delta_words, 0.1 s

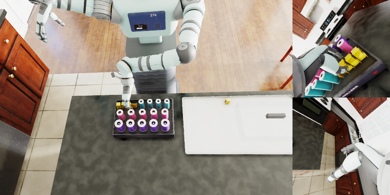R -429 580 633, 0 100 0, -58 0 -82, 81, tips 13 -10 103, 18 89 104, 3 90 105. L -188 965 488, 2 99 -16, 2 16 99, 17, tips 13 -23 104, 18 -53 105, 4 -53 105. Base. Camera 1046, -8 88 47, 100 10 0

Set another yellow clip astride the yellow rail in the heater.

R right 0 L right 0 open 5t500502500i500497500m500498500 B500500500
